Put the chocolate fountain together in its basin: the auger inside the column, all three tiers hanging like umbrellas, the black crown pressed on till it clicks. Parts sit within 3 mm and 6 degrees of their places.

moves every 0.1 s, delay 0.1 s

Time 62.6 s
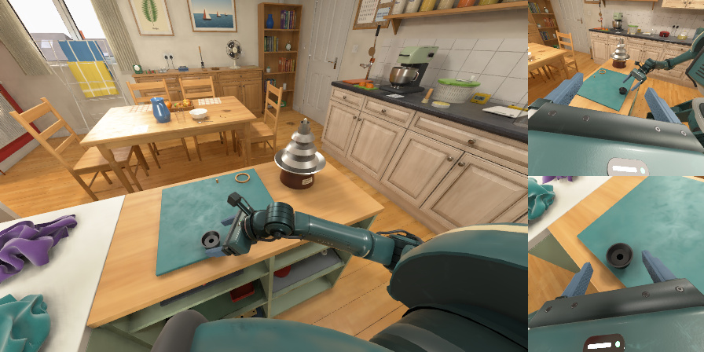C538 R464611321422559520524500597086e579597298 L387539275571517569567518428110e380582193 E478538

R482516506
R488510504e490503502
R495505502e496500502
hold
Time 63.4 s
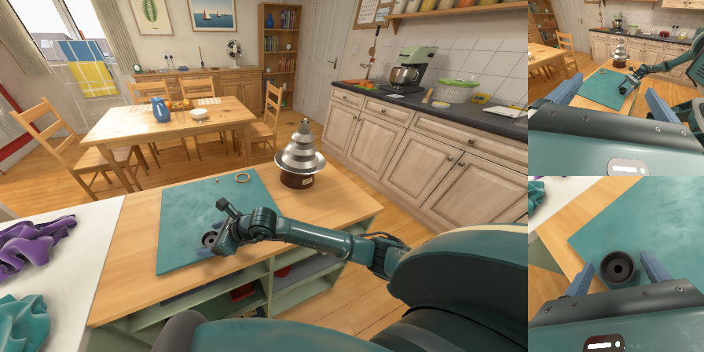C538 R456618324422559520524500597073e572600298 L387538275571517569567518428110e380582193 E478538

hold
hold
hold
hold
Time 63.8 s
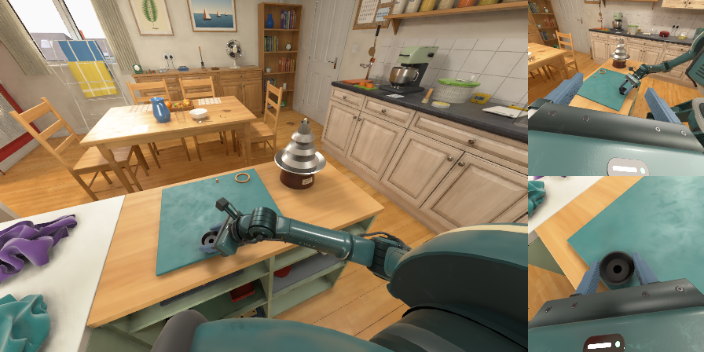C538 R456618324422559520524500597056e572600298 L387538275571517569567518428110e380582193 E478538

hold
R500489500
R502477502500501501500
R509469512500504500500
R518466522500508500500
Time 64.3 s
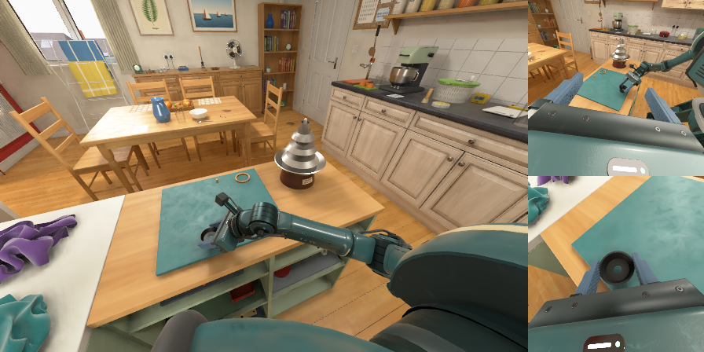C538 R458610326422559522527500596056e572598301 L387539275571517569567518428110e380582193 E478538

R525466529500510500500
R530468534500512500500
R531470535500513500500
R531470536500513500500
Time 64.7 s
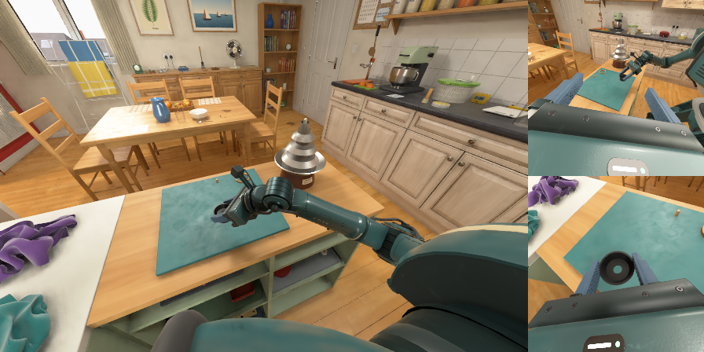C538 R468597338426559533540500591056e577593303 L387538275571517569567518428110e380582193 E478538

R531470535500512500500
R532470536500512500500
R531471535500513500500
R532470535500513499500
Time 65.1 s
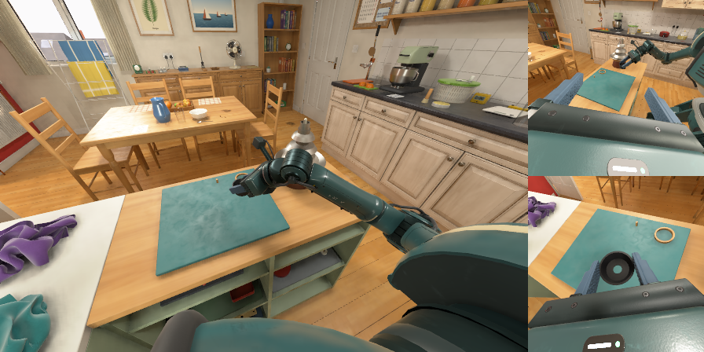C538 R482585352433559545556501583056e583587306 L387538275571517569567518428110e380582193 E478538

R532470535501513499500
R532470535501513500500
R532471535500512500500
R533470535500512500500
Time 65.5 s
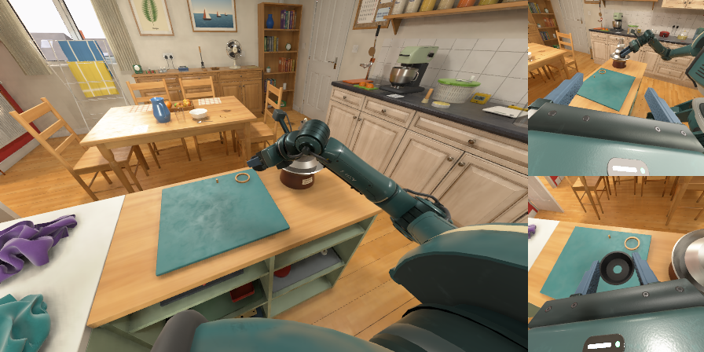C538 R496572367443559557571500571056e586579310 L387538275571517569567518428110e380582193 E478538

R532470534500512500500
R532471534500511500500
R532471534500510500500
R533472535500510500500
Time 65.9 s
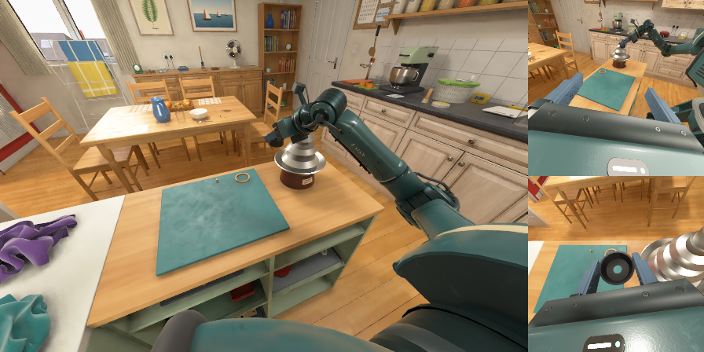C538 R510560382453560565582500558056e588572313 L387539275571517569567518428110e380582193 E478538

R534474535501511500500
R534476535501512500500
R534481535500515499500
R534488534500516499500
